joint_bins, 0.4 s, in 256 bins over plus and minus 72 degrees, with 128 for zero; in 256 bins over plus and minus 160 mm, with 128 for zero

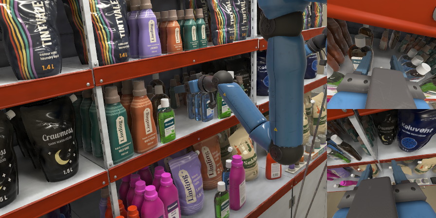R joints 13 16 137 32 -105 -18, 546 -209 569, 72 35 -60, 44 -90 0, 57. L joints 14 -10 140 -7 -54 6, 515 350 536, 91 34 -23, 35 -94 0, 57. Torso joints 819. Base. Camera -627 782 810, 92 -27 -28, -31 -95 -8

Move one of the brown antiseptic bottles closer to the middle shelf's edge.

128 128 128 128 128 128 153 127 133 124 98 123 151 154 128 128 128 128
